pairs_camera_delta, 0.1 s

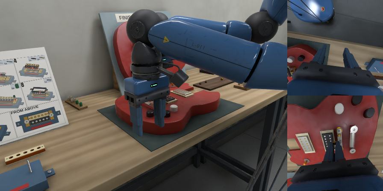R 61 -29 756, 6 93 35, -77 26 -58, 9. L 13 72 495, 5 94 35, -81 24 -54, 55. Base. Camera 340, -5 -94 -35

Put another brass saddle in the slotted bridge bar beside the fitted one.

R: position x=-10 y=+4 z=-10 rotation rx=-0.3 ry=+2.5 rz=+1.3 grip=-3 | L: position x=+0 y=+0 z=+0 | base forward=+0 left=+0 turn_left=+0.0
